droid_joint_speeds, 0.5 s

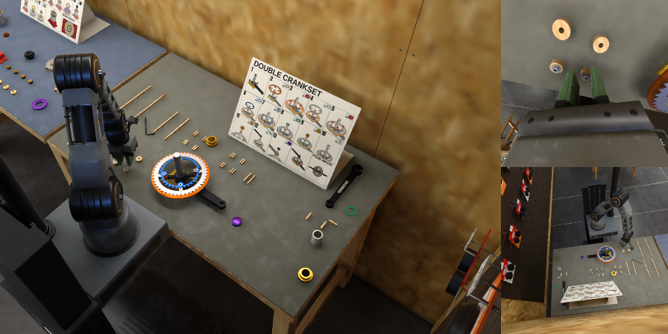R joints -41 31 130 0 20 14, 315 222 46, 0 0 -100, 46 -89 0, 22. Torso joints 584. Base. Camera -278 -723 1273, 51 36 -78, 58 -82 0

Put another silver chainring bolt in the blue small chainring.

[0.01, 0.06, 0.00, -0.01, -0.08, 0.00, 0.85, 0.000, 0.000, 0.000, 0.000]
